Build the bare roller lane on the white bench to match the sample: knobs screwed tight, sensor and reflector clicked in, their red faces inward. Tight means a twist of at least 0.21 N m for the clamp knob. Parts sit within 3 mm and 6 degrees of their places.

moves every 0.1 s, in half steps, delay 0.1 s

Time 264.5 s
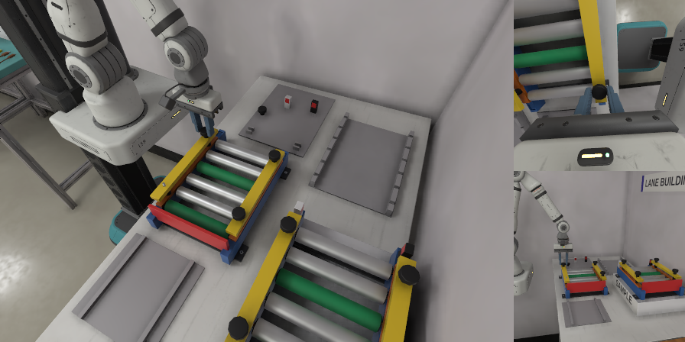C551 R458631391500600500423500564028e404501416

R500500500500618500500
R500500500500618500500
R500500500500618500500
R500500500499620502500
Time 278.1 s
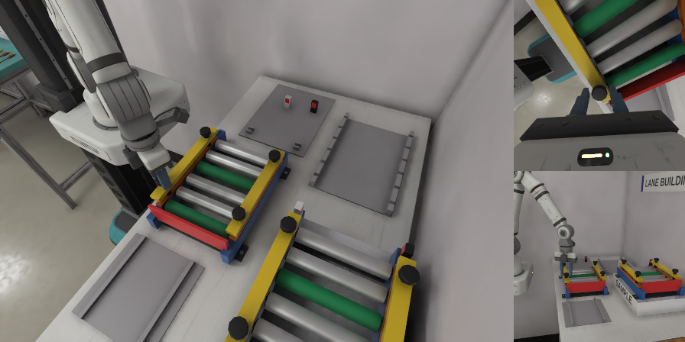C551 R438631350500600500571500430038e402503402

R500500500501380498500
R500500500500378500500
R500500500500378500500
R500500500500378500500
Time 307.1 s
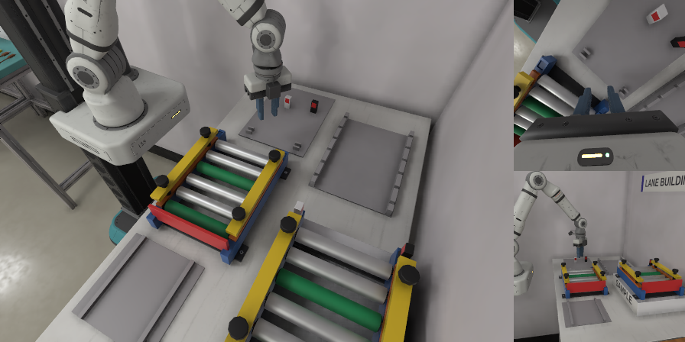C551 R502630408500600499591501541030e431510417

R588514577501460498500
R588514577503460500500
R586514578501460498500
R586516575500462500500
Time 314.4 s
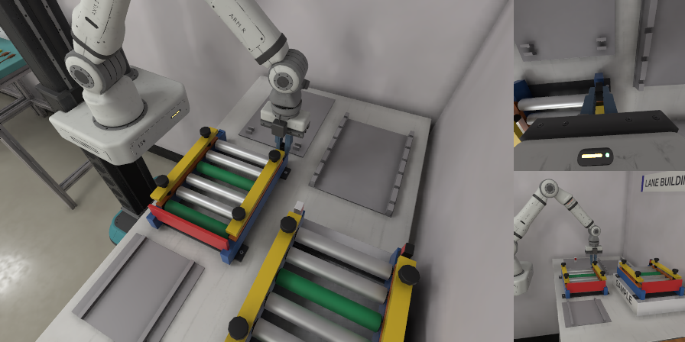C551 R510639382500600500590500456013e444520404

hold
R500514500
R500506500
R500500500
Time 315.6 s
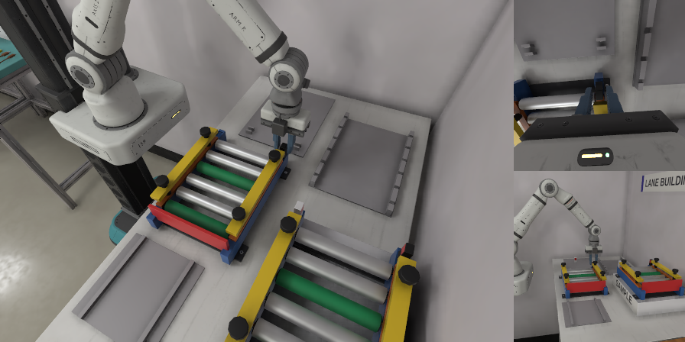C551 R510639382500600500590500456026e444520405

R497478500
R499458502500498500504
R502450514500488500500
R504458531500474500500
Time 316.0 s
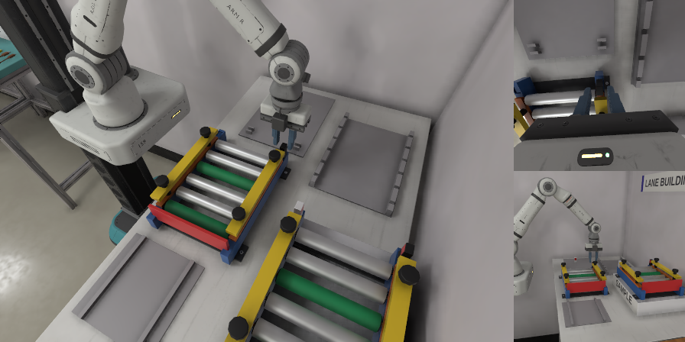C551 R510633382500600500590500456030e442518405

R507472550500464500500
R508486562500460500500
R506498568502460501500
R508504566502460501500
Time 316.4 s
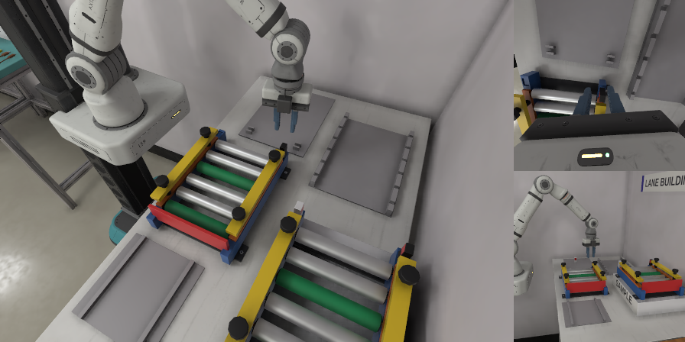C551 R512629394500600500599500483030e439515412

R508508566501460498500
R508508566501460498500
R506510568500460500500
R508510566500460500500
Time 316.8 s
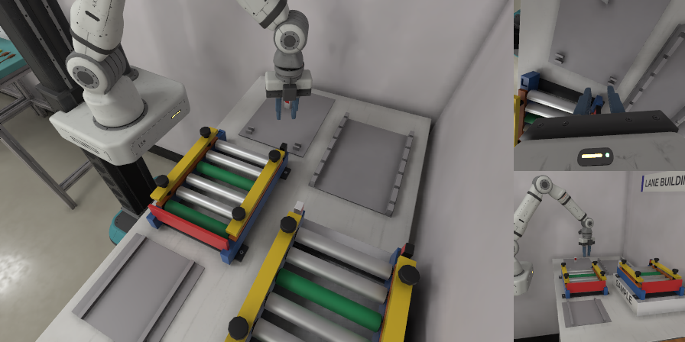C551 R513630405500600500600500507030e440515416

R509510567500460500500
R508508566502460501500
R506510568502460501500
R508510566500460500500
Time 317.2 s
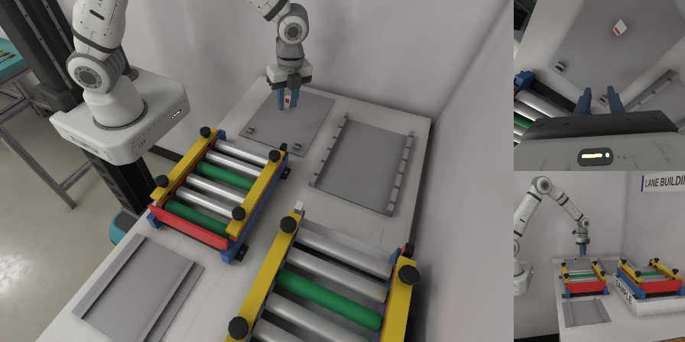C551 R515632420499600500592501538030e442516423

R509510567501460498500
R509510567501460498500
R508512566500460500500
R508514566500460500500
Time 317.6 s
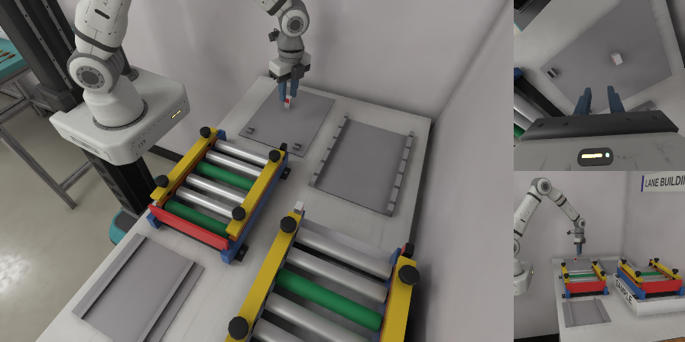C551 R517635434500600500578500562030e444518429

R507520563502460501500
R506524558502462501500
R505526544500470500500
R504526528501478498500
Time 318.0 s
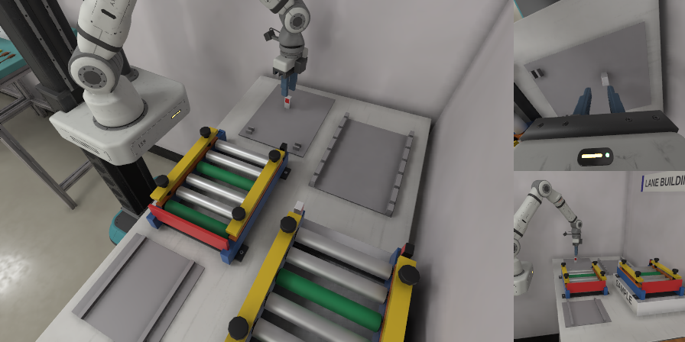C551 R518638444499600500562501579030e447520433

R500516513501488498500
R500508503
hold
hold
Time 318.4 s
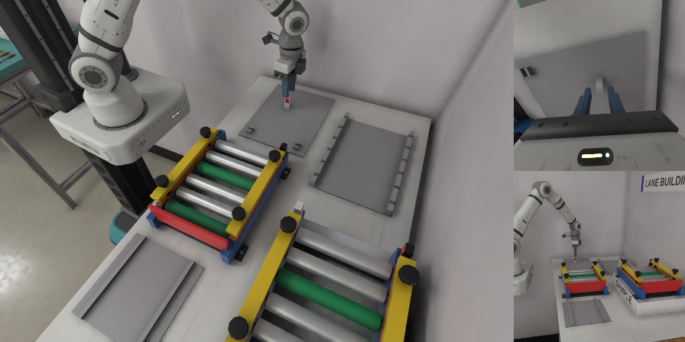C551 R518641447500600500556500583030e449522435

R500508500
R500520500
R500532500
R500536500
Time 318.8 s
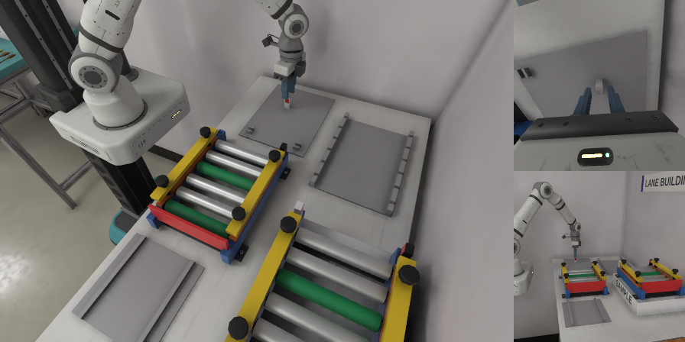C551 R518645447500600500556500583030e451523435

R500530500
R500520500
hold
hold
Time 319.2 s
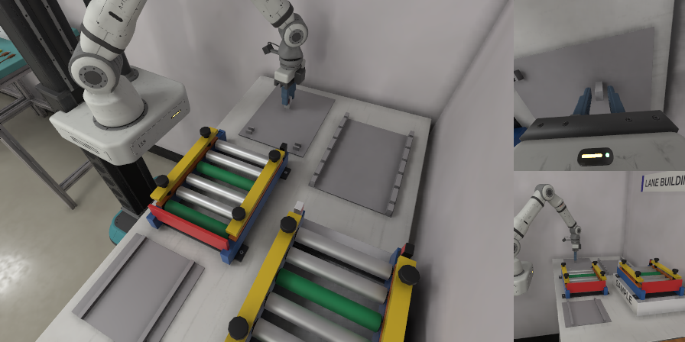C551 R518649447500600500556500583030e453525436

hold
R500500500500498500470
hold
hold
hold
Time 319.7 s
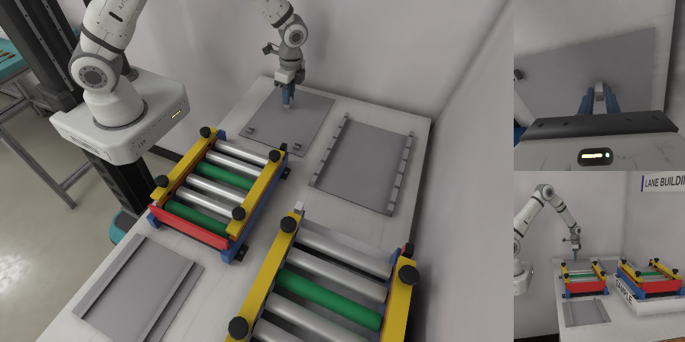C551 R518649447500600500555500584014e453525436

hold
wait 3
R500488500
R500476500
R500466500
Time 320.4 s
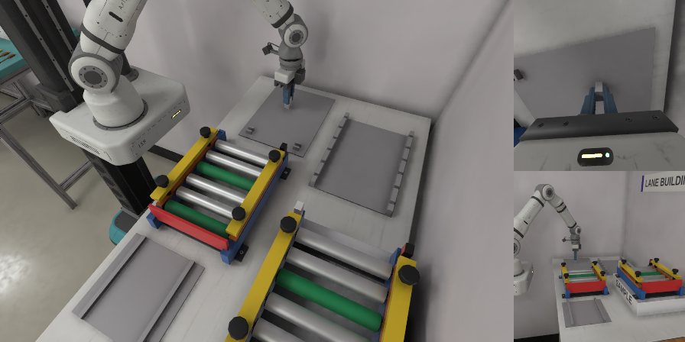C551 R518648447500600500555500584013e452524436

R498462499
R492460494500488500500
R482460487500476500500
R470466477500466500500
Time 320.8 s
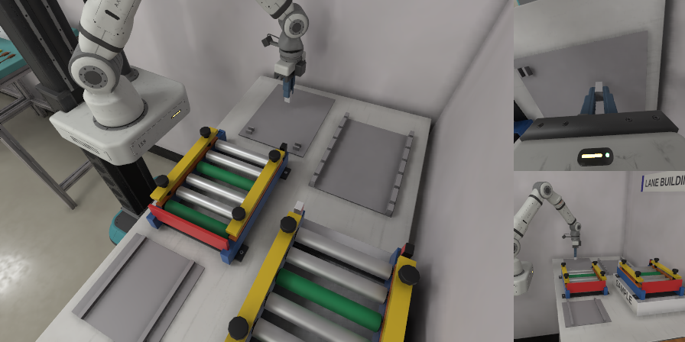C551 R518642447500600500553500585013e449521435

R460474470500462503500
R455482466500460503500
R455488463500460500500
R453492462500460500500
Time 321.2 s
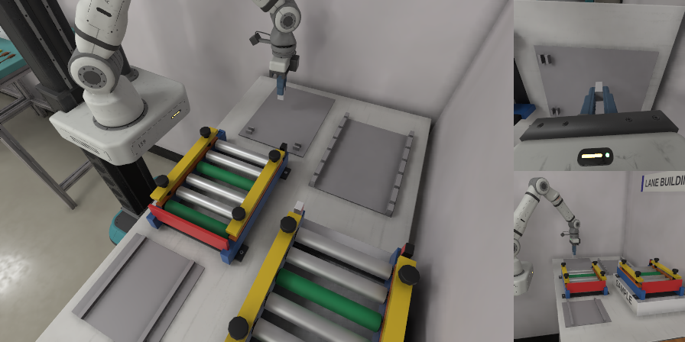C551 R510636440500600500527500596013e440515431

R453494462500462500500
R453496462500462500500
R454496465500460500500
R454496465499460502500
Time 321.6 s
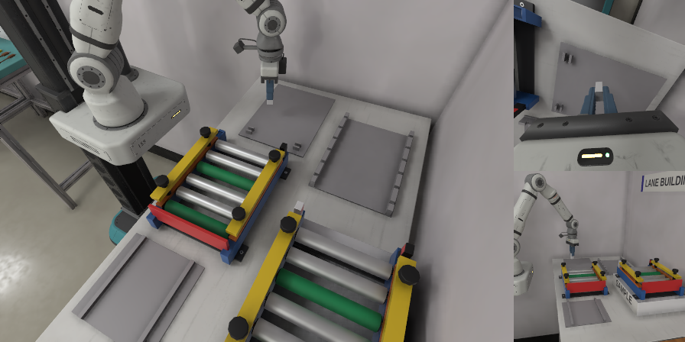C551 R500635433500600501500499600013e433511427

R454496465499460502500
R453496462500460500500
R453496462500460500500
R453496462500462500500
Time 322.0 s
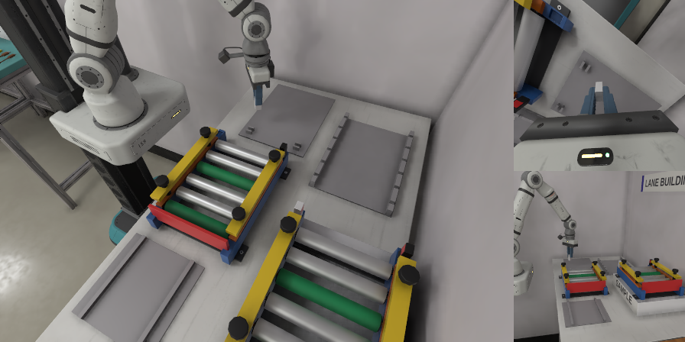C551 R491634425500600500472500596013e427508424

R454496465500462500500
R454496465500460500500
R454496465500460500500
R453498462499460502500
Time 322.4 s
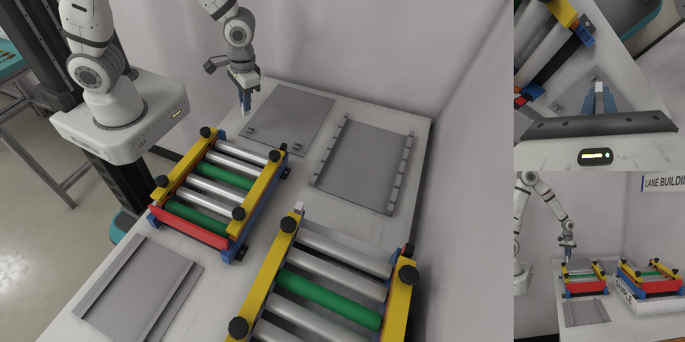C551 R482634418500600501447500585013e420505422

R453498462499460502500
R453500462500460500500
R454502465500462500500
R455506466500462500500
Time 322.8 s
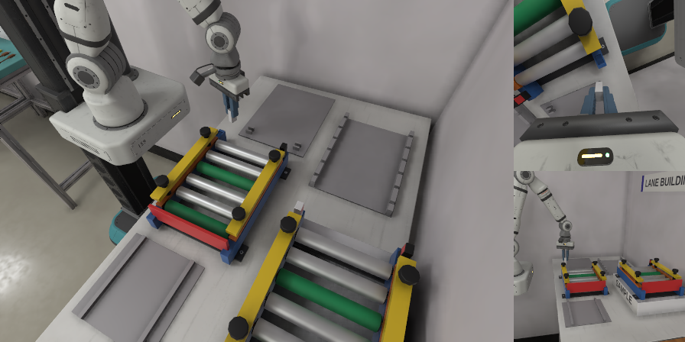C551 R473634411500600501426500567013e413503420

R460510467500462500500
R469518474500468500500
R479520484497478500500
R490514493497488500500
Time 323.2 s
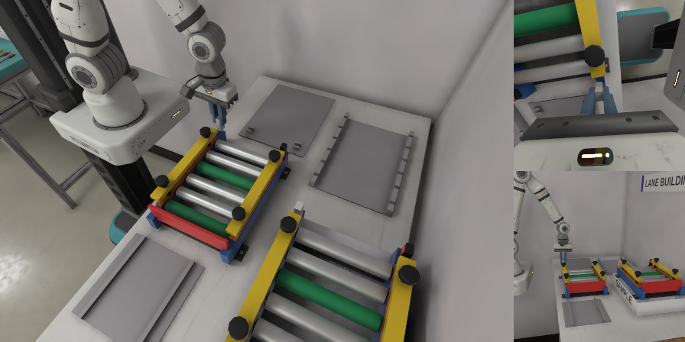C551 R465636405500600501412500548013e412503418

hold
hold
hold
hold
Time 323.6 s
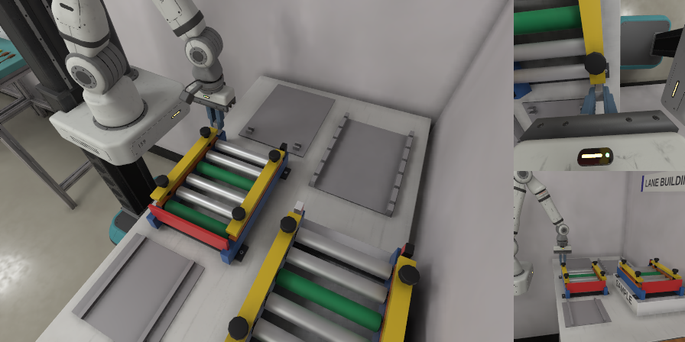C551 R465637404500600500410500545013e413503418

R500502500
R500506500
R502510501
R502512501
R499510502
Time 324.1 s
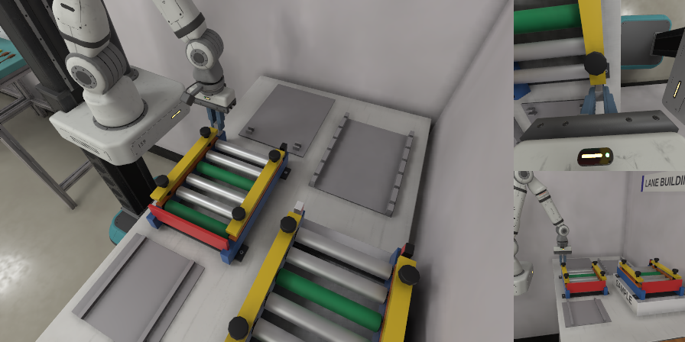C551 R465639404500600500410500545013e414503417

hold
hold
hold
R500508500
R500512500
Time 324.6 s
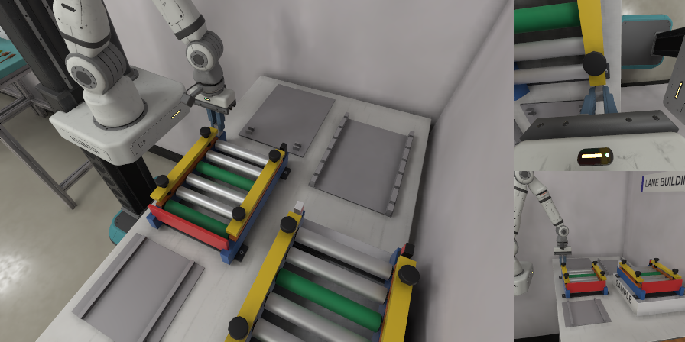C551 R465640404500600499410500545013e415504417

R500518500
R500522500
R500522500
R500520500502500501500
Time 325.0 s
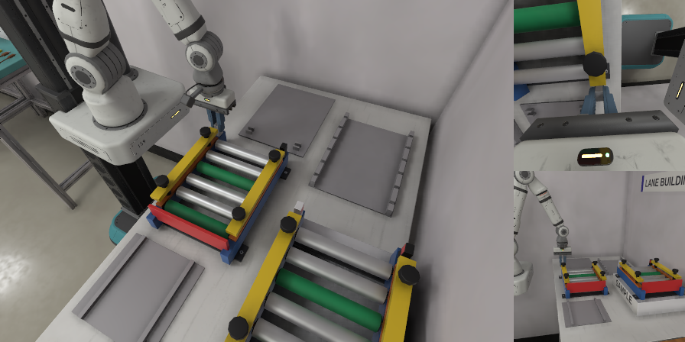C551 R465640404500600500410501545013e415504417

R500514500
R500506500
R500500500
R500494500
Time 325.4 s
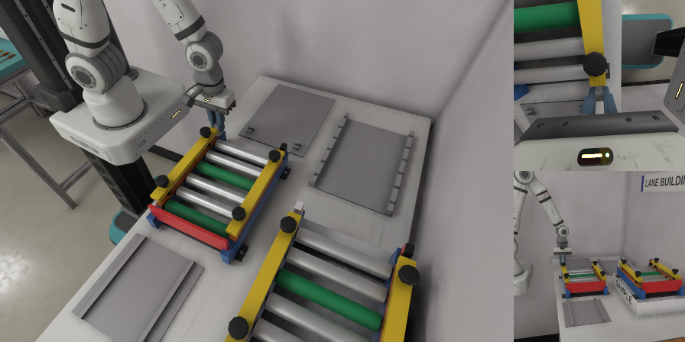C551 R465640404500600500410500545013e415504417

hold
hold
R500494500500500500513
hold
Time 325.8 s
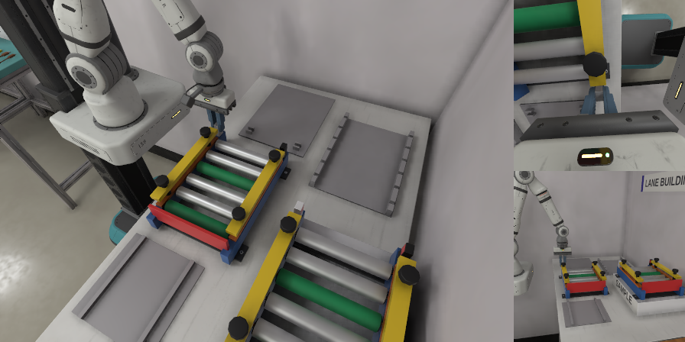C551 R465640404500600500411500545013e415504417

hold
hold
R500496500
R500478500
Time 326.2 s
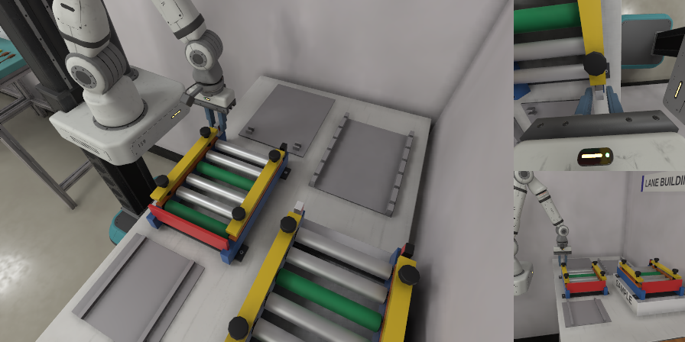C551 R465639404500600500410500545026e414503417

R499454502502500501514
R497428500
R500412500
R501402498
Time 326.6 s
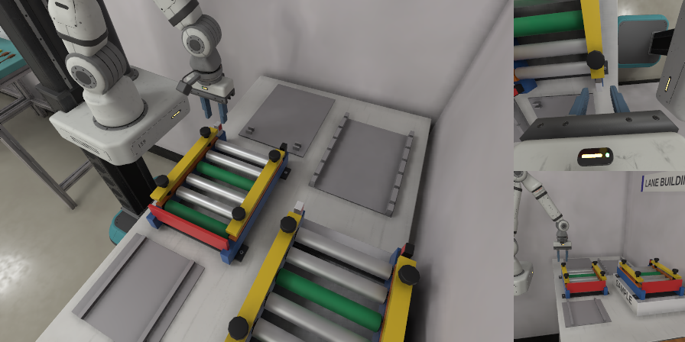C551 R465626404500600501411500545040e402501420

R500400500
R498402499
R498410499
R500428500
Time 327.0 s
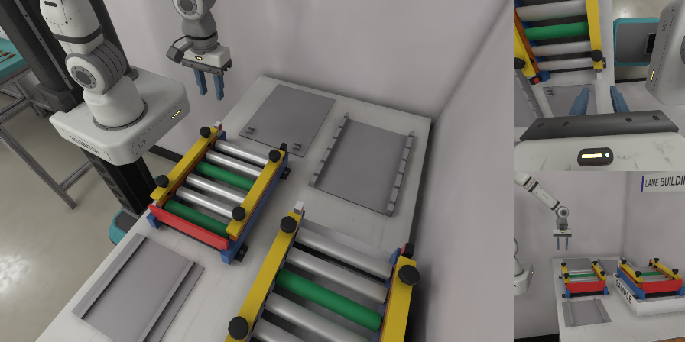C551 R464607404500600500411500545040e388499424

R500448500
R501472498
hold
R500500500
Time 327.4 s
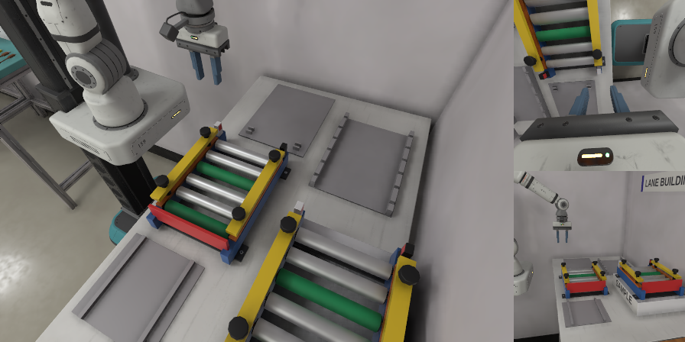C551 R464599404500600501411500545040e384499425

hold
hold
hold
hold
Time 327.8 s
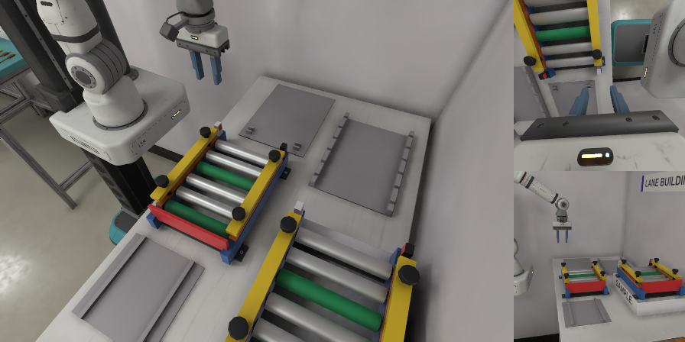C551 R464600404500600501411500545040e384499425

hold
hold
hold
hold
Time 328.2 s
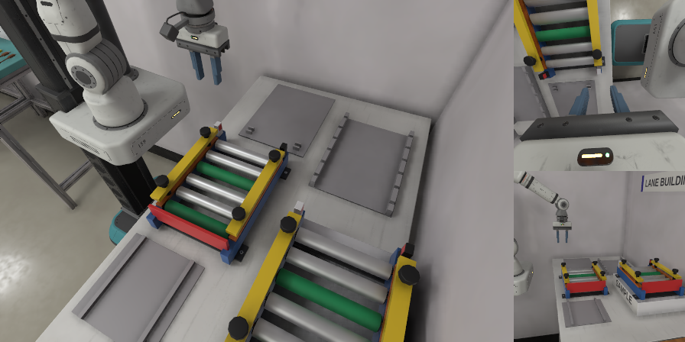C551 R464600404500600501411500545040e384499425

done
